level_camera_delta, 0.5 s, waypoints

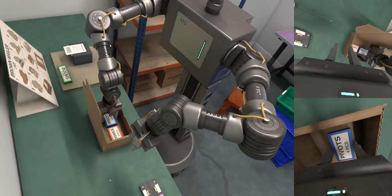R -41 953 647, 0 100 0, 90 0 43, 58. L 68 793 427, -39 92 5, -55 -28 78, 34. Camera 973, 12 76 64, 99 -16 0

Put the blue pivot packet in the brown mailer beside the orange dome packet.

R500502500500500500513 L501500500
